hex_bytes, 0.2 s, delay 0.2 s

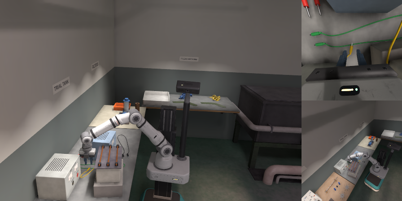R -425 983 1453, 0 99 14, 100 0 -1, 30. Base. Camera 1048, 1 31 95, 100 -4 0

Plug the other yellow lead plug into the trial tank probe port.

7997E48D18038007E6C5A800800800
